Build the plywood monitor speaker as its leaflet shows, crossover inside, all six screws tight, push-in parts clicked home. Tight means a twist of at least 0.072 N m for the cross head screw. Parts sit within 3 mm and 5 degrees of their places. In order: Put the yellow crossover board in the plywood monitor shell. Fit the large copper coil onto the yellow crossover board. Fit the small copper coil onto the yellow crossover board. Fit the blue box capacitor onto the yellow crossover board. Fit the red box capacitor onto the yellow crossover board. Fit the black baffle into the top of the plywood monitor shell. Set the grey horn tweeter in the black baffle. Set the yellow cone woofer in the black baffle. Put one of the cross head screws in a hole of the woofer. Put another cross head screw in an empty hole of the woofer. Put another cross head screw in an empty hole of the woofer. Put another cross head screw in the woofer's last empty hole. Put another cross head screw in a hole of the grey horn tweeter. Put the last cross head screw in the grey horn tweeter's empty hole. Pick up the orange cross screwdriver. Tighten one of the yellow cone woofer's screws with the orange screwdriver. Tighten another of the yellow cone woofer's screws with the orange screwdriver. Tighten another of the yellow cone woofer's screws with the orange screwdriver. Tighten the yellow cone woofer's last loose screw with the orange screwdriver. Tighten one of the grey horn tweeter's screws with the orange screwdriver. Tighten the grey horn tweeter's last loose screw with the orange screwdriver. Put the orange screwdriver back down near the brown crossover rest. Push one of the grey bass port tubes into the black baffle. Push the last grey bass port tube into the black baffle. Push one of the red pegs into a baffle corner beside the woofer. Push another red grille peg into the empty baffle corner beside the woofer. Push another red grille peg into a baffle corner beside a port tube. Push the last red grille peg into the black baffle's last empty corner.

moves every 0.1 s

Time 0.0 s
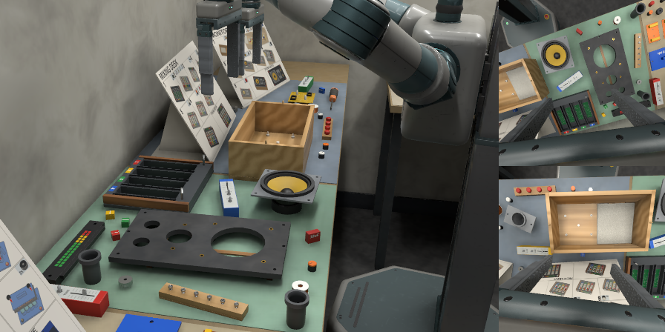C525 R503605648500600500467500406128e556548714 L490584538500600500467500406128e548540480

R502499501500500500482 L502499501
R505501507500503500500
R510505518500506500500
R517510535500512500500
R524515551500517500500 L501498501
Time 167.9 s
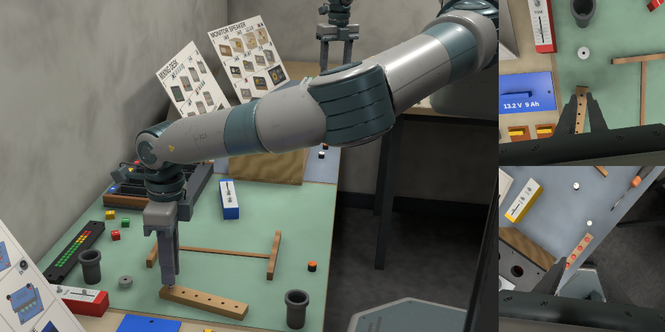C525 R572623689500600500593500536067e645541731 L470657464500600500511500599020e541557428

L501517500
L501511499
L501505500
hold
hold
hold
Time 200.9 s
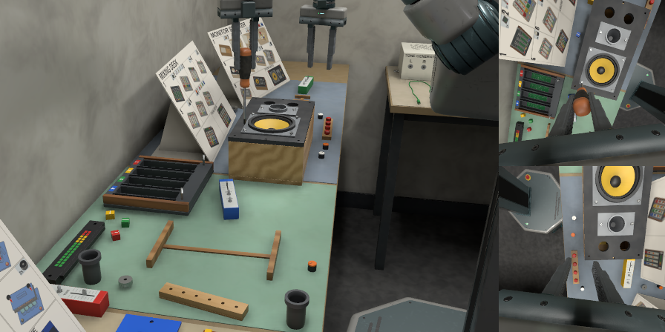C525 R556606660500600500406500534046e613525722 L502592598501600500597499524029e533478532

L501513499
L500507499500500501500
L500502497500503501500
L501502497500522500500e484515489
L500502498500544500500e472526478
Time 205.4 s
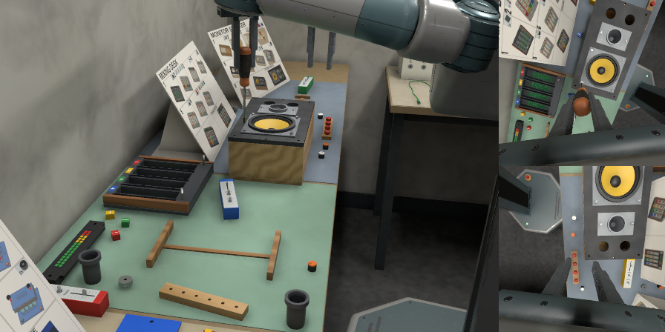C525 R557606660500600500406500534046e613525722 L502590598500600500594500534029e504527512

L501498499500435500500
L500499499500433500500e503489501
L500499499500433500500
L501498498500434501500
L501498499500434500500e503489502
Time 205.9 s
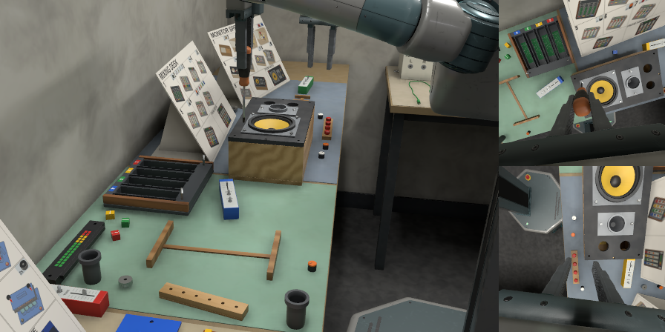C525 R556606660500600500406500534046e613525722 L502590598500600500524500597029e505522512

L501499498500433500500
L501499499500433500500e504487502
L501500498500433500500
L501498499500434500500e505486503
L501499499500434500500
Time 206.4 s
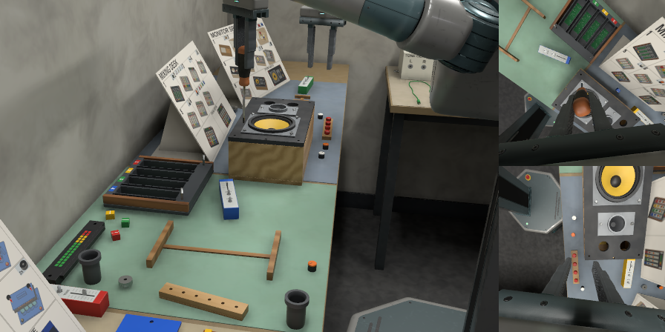C525 R557606660500600500406500534046e613525722 L502590597500600500431500572029e507517512

L501498499500433500500e506484504
L501499499500433500500
L501498499500433500500e507483504
L501499498500434500500
L501498499500433500500e508483505
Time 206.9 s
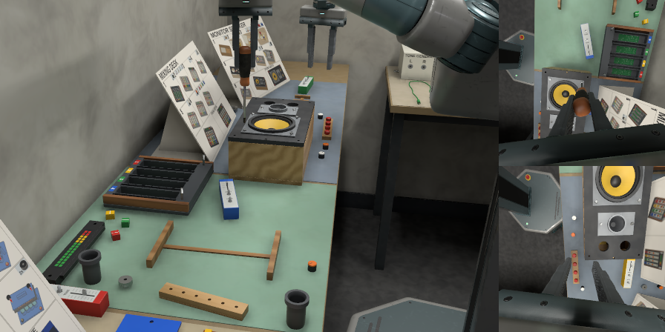C525 R557606660500600500406500534046e613525722 L502590598500600500402500481029e510509514

L501499499500433500500
L501498499500433500500e509482506
L501499499500434500500
L500499498500434500500e511481507
L500499498500433500500
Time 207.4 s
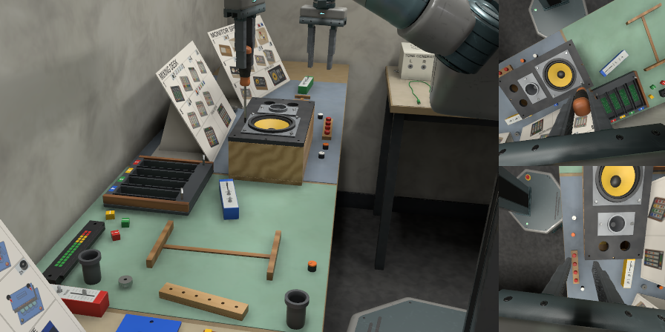C525 R557606660500600500406500534046e613525722 L502590598500600500463500407029e514501516

L500498498500433501500e513480509
L501498499500433501500
L501499499500434500500e514479511
L501499499501434500500
L501499499501434500500
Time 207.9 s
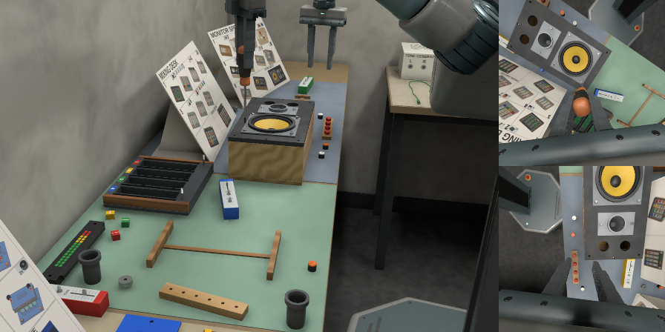C525 R557606660500600500406500534046e613525722 L502590598500600499550499413029e520492520

L501498498500433500500e518479515
L501499498500434500500
L500498499500440501500
L501499499500447501500e517484517
L501499498500456500500e524479524
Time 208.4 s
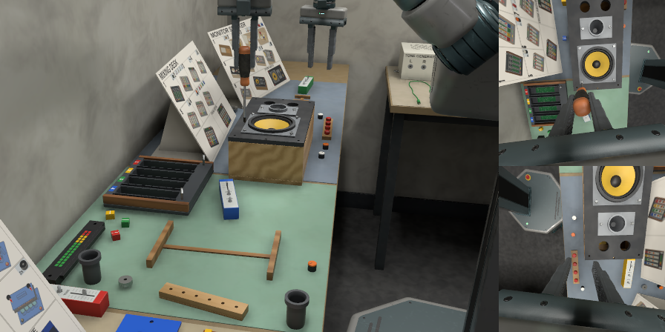C525 R557606660500600500406500534046e613525722 L502590598500600500600500491029e528483526

L501499498500471500500
L500498499
hold
hold
hold
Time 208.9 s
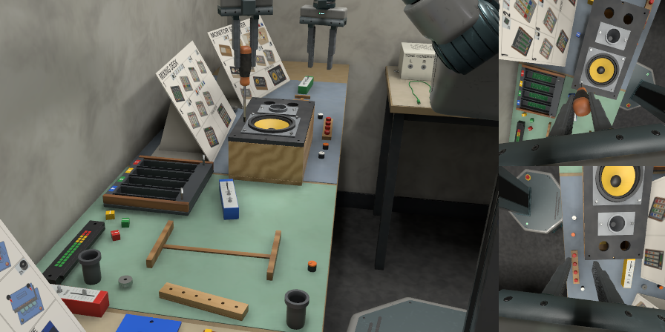C525 R557606660500600500406500534046e613525722 L502590598500600500597500524029e533478531

L501507498e499503506
L502515498e498505509
L502517498
L502513499
L500507499
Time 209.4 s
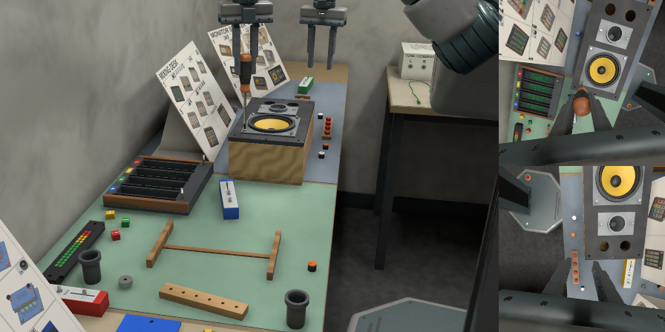C525 R557606660500600500406500534046e613525722 L502595598500600500597500524029e533479534

L500503499500503500500
L501502498500522500500e483515489
L501502498500543500500e472525478
L500502498500559500500e462537469
L499501498500565499500
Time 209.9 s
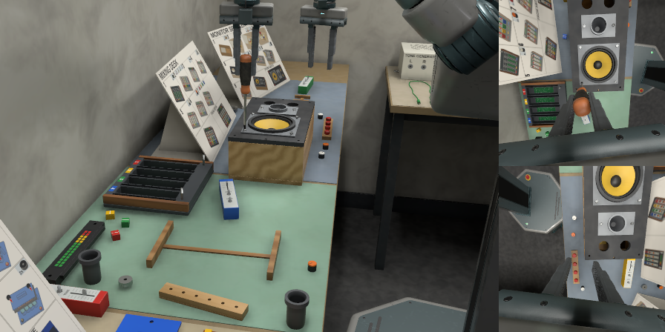C525 R557606660499600500406500534046e613525722 L502595598499600499599501484029e526485528

L499501498501567498500e462546471
L500501498501567499500
L500501498500567499500
L501501498500567499500
L501501498500567499500e484527492
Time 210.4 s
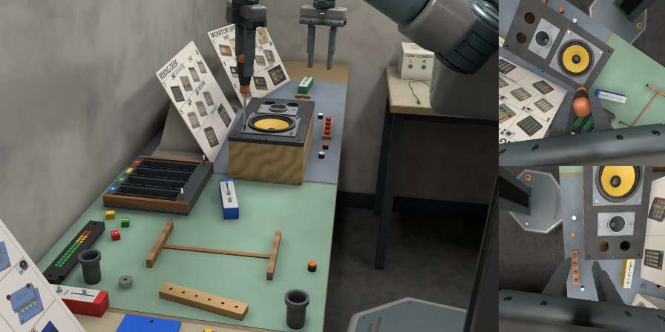C525 R557606660499600500406500534046e613525722 L502595598499600500549500413029e515499518

L501501497500567499500
L501501497499567499500
L501501497499567500500e489523497
L501501497499567500500
L501501497499567500500e492520499
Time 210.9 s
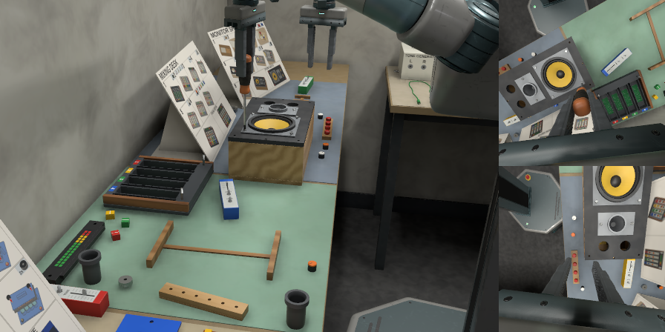C525 R557606660500600500406500534046e613525722 L502595598500600501453501411029e510509514

L501501497498568500500
L500501497498567500500e493518501
L500501497498567500500
L500501496498567500500e494516501
L500501496499568501500e494517502
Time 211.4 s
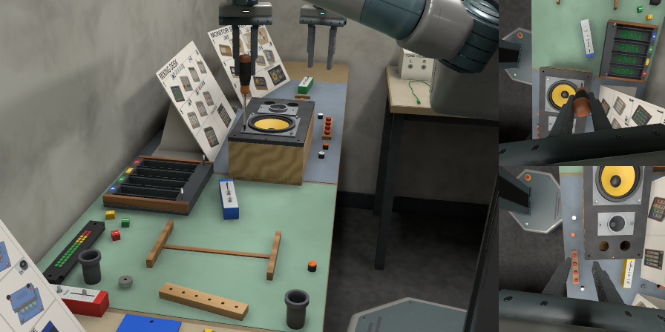C525 R557606660499600500406500534046e613525722 L502595598501600501400500501029e507516513

L500501496499568501500e495515502
L500501497499567501500e495515503
L500501497498567501500
L500501497499567502500
L499501497499567501500e496515503
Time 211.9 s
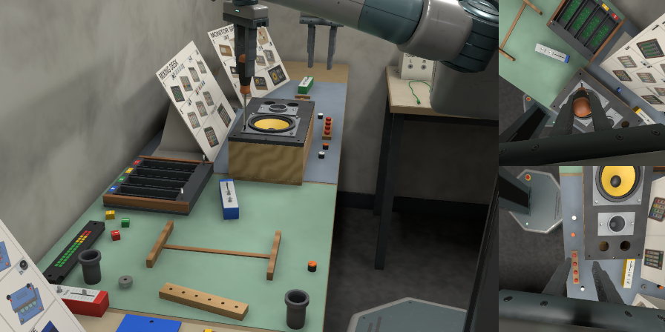C525 R557606660500600500406500534046e613525722 L502595598501600501439500579029e505522512

L499501497499567501500
L499501497499567501500e497512503
L499501497500567502500
L499501497500567501500e498510502
L499501498500567501500
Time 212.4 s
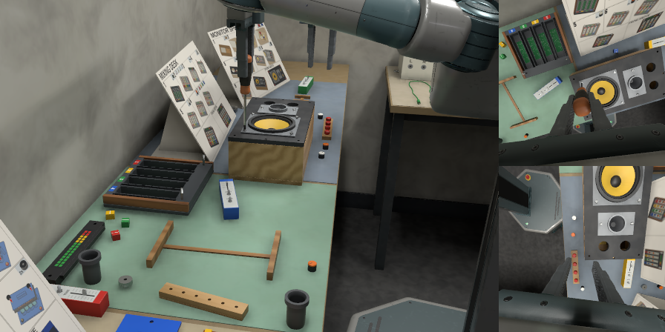C525 R557606660499600500406500534046e613525722 L502595598501600500543499590029e504527512

L499501498500567501500
L500501498500567501500e498510502
L500501498500564501500
L500501498500545501500
L500501499500524501500
